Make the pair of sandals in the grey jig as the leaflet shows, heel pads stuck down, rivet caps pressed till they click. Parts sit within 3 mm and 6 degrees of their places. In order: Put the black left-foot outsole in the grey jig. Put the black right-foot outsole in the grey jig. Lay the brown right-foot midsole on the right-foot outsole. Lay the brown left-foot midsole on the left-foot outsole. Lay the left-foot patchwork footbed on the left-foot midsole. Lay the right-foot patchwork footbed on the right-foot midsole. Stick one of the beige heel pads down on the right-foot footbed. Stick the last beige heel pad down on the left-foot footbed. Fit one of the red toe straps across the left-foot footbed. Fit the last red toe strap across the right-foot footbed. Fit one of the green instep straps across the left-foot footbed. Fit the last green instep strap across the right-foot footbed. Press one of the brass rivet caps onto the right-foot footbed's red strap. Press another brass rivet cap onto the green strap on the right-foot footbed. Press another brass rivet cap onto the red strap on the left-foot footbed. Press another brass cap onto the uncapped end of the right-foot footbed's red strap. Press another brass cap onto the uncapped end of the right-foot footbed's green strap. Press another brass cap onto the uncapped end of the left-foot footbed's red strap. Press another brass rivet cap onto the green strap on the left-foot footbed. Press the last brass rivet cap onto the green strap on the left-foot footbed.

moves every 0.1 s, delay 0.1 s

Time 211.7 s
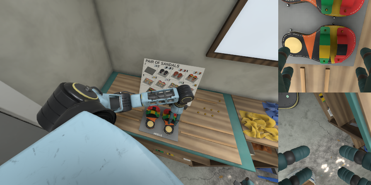C553 R606652226513598513570482569038t519473611i519527611m481527611r481474611e589575146 L553651318501600500523500597112t518565632i519436632m481437632r481564632e477608313 E546553

B500499500
B504493500
B511482499
B518470499
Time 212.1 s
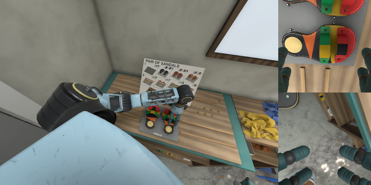C553 R606651226513598512570482569038t519473611i519527611m481527611r481474611e591575146 L554651318501600499523500597112t518566631i519435631m481434631r481565632e478608313 E546553

B523460499
B527452499
B529449498
B529450498
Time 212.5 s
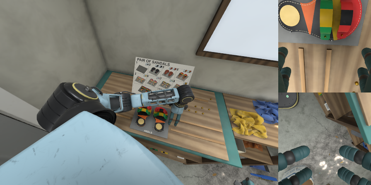C553 R606652226513598512570482569038t519473611i519527611m481527611r481474611e592575145 L554651318501600499523500597112t518566631i519435631m481434631r481565632e481608312 E546553

B527454499
B523461499
B516472499
B509484499
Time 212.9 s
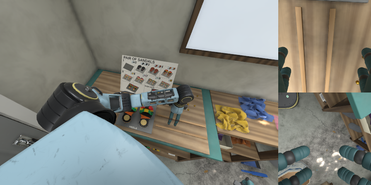C553 R605652226513598513570482569038t519473611i519527611m481527611r481474611e588575147 L552651319501600500523500597112t518566631i519435631m481434631r481565632e475608314 E546553

hold
hold
hold
hold
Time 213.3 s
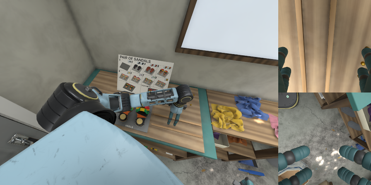C553 R605651226513598513570482569038t519473611i519527611m481527611r481474611e590575146 L553651319501600500523500597112t518566631i519435631m481434631r481565632e477608313 E546553

hold
hold
hold
hold
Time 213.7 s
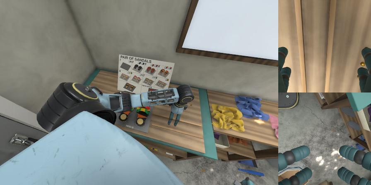C553 R606652226513598513570482569038t519473611i519527611m481527611r481474611e589575146 L553651319501600500523500597112t518566631i519435631m481434631r481565632e477608313 E546553

hold
hold
hold
hold
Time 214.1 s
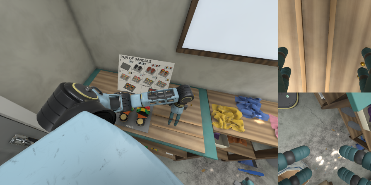C553 R606652226513598513570482569038t519473611i519527611m481527611r481474611e590575146 L553651318501600500523500597112t518566631i519435631m481434631r481565632e477608313 E546553

L499498501t500490500i500510500m500511500r500490500
L500497502500499499500t500488500i500511500m500512500r500489500
L501497505t500489500i500511500m500512500r500490500
L503497507500498498500t500490499i500510499m500511499r500491499
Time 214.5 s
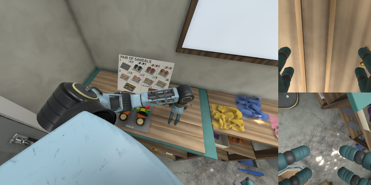C553 R606652226513598513570482569038t519473611i519527611m481527611r481474611e589575146 L553651319501600500523500597096t518556632i519443632m481444631r481557632e477607313 E546553

L504497510499498498500t500489499i500510499m500511499r500490499
L506497512499497497500t500489494i500510497m500512494r500490499
L507498515499496497500t500487486i500511489m500513487r500489491
L508498517500496496500t500484483i500515484m500517483r500487486
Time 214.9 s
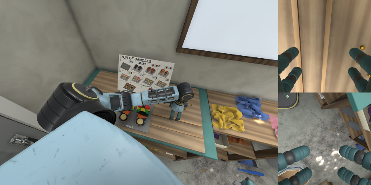C553 R606652226513598513570482569038t519473611i519527611m481527611r481474611e589575146 L555650321503600499521501598074t518544630i519454631m481455630r481547631e478607314 E546553

L509498519500495496500t500487486i500515484m500514485r500484483
L510499521500495495500t500490490i500512487m500510489r500487486
L512499522500495495500t500492495i500509491m500508493r500490490
L513500523500495495500t500492497i500509495m500508496r500492494
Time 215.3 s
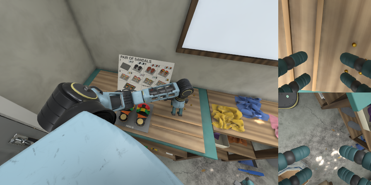C553 R606652226513598513570482569038t519473611i519527611m481527611r481474611e589575146 L559650328508600498515500599038t518526611i519472613m481473612r481529614e480605315 E546553

L513501524500494494500t500497499i500508497m500502498r500492496
L512502525500494494500t500497499i500503499m500505499r500498498
L512505524500494494500t500498500i500503500m500503500r500496499
L511508523500494495500t500497499i500503498m500504498r500497498
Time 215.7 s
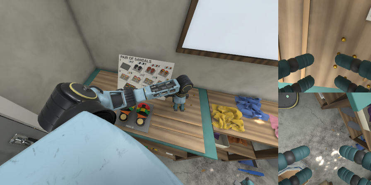C553 R606652226513598513570482569038t519473611i519527611m481527611r481474611e589575146 L563650336513599498509500600025t519520609i519479609m481479609r481522609e483603317 E546553

L510512521500495495500t500499500i500502500m500501500r500497500
L509516518500495495500
L507519515m500500501
L505521511501497497500
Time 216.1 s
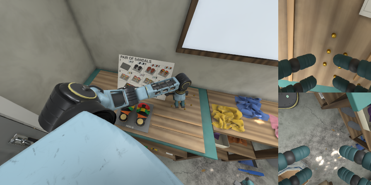C553 R606652226513598513570482569038t519473611i519527611m481527611r481474611e589575146 L567654342518598499504501600022t519518609i519481609m481481609r481519609e485602317 E546553

L503521508501498498500
L502520505
L500517503
L499515501500499499500
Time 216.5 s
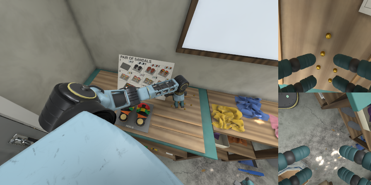C553 R606652226513598513570482569038t519473611i519527611m481527611r481474611e589575146 L569661345520598499501500600022t519519609i519481609m481481609r481519609e487601316 E546553

L499513501
L499511500
L499508500
L499505500
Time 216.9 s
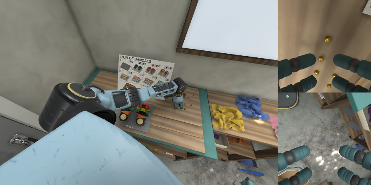C553 R606652226513598513570482569038t519473611i519527611m481527611r481474611e589575146 L569665345521598499500501600022t519519609i519481609m481481609r481519609e488602315 E546553

L498503500
hold
hold
hold
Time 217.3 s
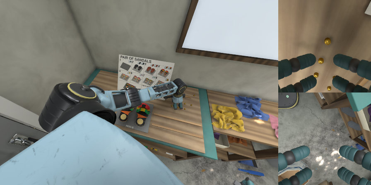C553 R606652226513598513570482569038t519473611i519527611m481527611r481474611e589575146 L569667345521598499500500600022t519519609i519481609m481481609r481519609e488602315 E546553

L499505501
L499510502501500499500
L499517503
L499522503
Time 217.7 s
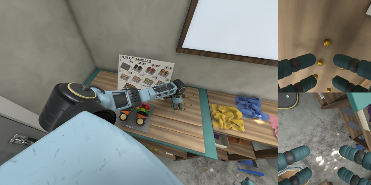C553 R606652226513598513570482569038t519473611i519527611m481527611r481474611e589575146 L569669346521598500500500600022t519519609i519481609m481481609r481519609e489602314 E546553

L499521503
L499517501
L499512501
L498509500
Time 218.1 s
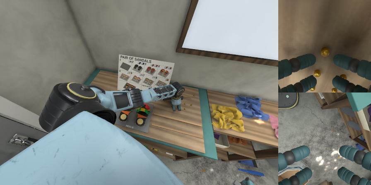C553 R606652226513598513570482569038t519473611i519527611m481527611r481474611e589575146 L569676347521598500500500600022t519519609i519481609m481481609r481519609e491601313 E546553

hold
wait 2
L499500500
hold
hold
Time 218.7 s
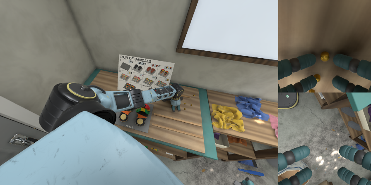C553 R606652226513598513570482569038t519473611i519527611m481527611r481474611e589575146 L569677347521598500500500600021t519519609i519481609m481481609r481519609e492601313 E546553

Lt500495500i500505500m500505500r500495500
hold
Lt500495500m500505500r500495500
Lt500495500i500505500m500505500r500495500
Lt500495500i500505500m500505500r500495500
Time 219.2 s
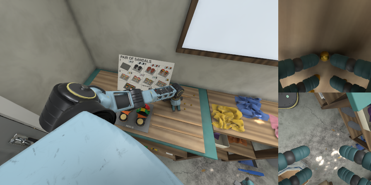C553 R606652226513598513570482569038t519473611i519527611m481527611r481474611e589575146 L569677347521598500500500600012t519514609i519485609m481485609r481515609e492601313 E546553

Lt500495500m500505500r500495500
Lt500501500i500499500m500505500r500495500
Lm500505500r500495500
Lm500505500r500495500
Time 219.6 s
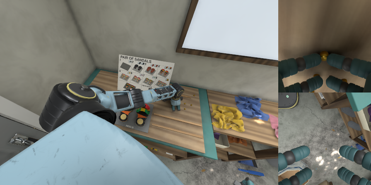C553 R606652226513598513570482569038t519473611i519527611m481527611r481474611e589575146 L569677347521598500500500600008t519511609i519487609m481491609r481508609e492601313 E546553

Lt500496499i500505498m500503498r500498498
Lt500496498i500505498m500502497r500498497
L499498500i500505498
L499496500t500497499i500504498
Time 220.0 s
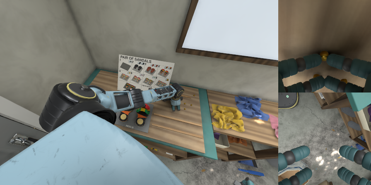C553 R606652226513598513570482569038t519473611i519527611m481527611r481474611e589575146 L569677347521598500500500600005t519510608i519489608m481494608r481507608e492601313 E546553

L499494500m500502498
L498493500
L498490499t500498499i500503499m500503498r500497498
L497487499t500497498i500504498m500504498
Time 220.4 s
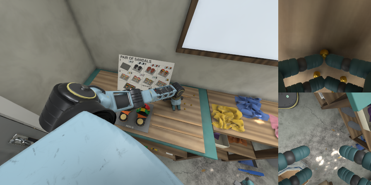C553 R606652226513598513570482569038t519473611i519527611m481527611r481474611e589575146 L569675347521598500500500600002t519508608i519490608m481494608r481506608e491601313 E546553

L496483499i500505498r500496498
L493480499i500505497m500505497r500495497
L487477498t500496498i500506496
L478475497500501500500t500496497i500507495m500506496r500494496
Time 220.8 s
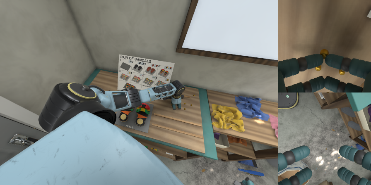C553 R606652226513598513570482569038t519473611i519527611m481527611r481474611e589575146 L568669346521598501500499600002t519508608i519490608m481494608r481506608e487603315 E546553

L466475494t500495497
L454478492i500508494m500507495r500493495
L442484489499502500500e441514501
L434490488t500494496i500510493m500508494r500492494e435511498
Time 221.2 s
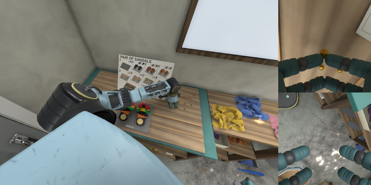C553 R606652226513598513570482569038t519473611i519527611m481527611r481474611e589575146 L558663345522598501501499600002t519508608i519490608m481495608r481506607e476605316 E546553

L429495487499502501500e431506496
L428499487499502501500e430499495
L432501488499502501500e435494494
L440503489499502501500
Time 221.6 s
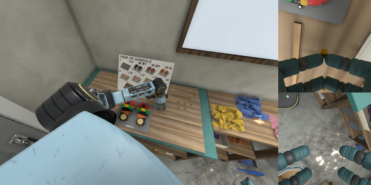C553 R606652226513598513570482569038t519473611i519527611m481527611r481474611e590575146 L534661340522598500503499600002t519508609i519490609m481495608r481505607e450608315 E546553

L456506492
L471509495
L485508497
hold
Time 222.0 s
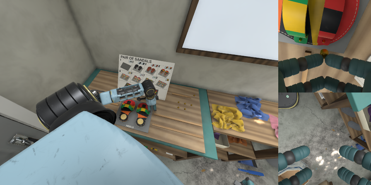C553 R606652226513598513570482569038t519473611i519527611m481527611r481474611e590575146 L523663339521598500504499600002t519508609i519490609m481495608r481505607e439606313 E546553

hold
hold
hold
L500504500
L501509500
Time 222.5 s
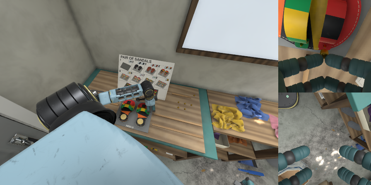C553 R606652226513598513570482569038t519473611i519527611m481527611r481474611e590575146 L522664338521598499504500600002t519508609i519490609m481495608r481505607e439606313 E546553

L501511500
L500510500
L500508500i500511492m500509494r500491494
L499507500
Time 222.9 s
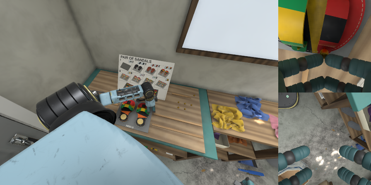C553 R606652226513598513570482569038t519473611i519527611m481527611r481474611e590575146 L523667339521598499504500600002t519508609i519490609m481495608r481505607e439606312 E546553

hold
hold
hold
hold
L499502500t500492494i500513489m500511491r500489491
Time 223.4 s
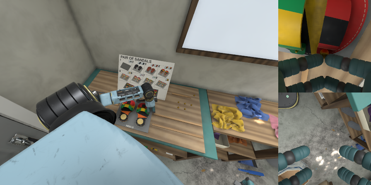C553 R606652226513598513570482569038t519473611i519527611m481527611r481474611e590575146 L523669339521598499504500600002t519508609i519491609m481495608r481505608e440606312 E546553

L499504500t500488490i500518482m500516484r500484484
L499506500t500486488i500520479m500518481r500482481
L499508500m500518481r500482481
L499510500i500521479r500482482
